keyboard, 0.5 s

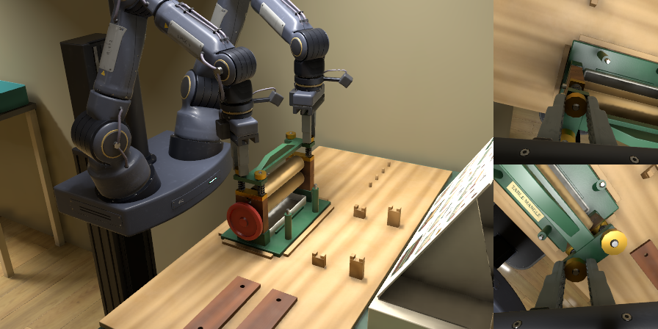R -35 488 1047, 1 100 0, 38 0 -92, 23. L 131 488 1214, 0 100 0, -38 0 -92, 23. Base. Camera 691, -2 42 91, 100 5 0

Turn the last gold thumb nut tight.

R> r1 e26 x11 L> a1 e26 x11
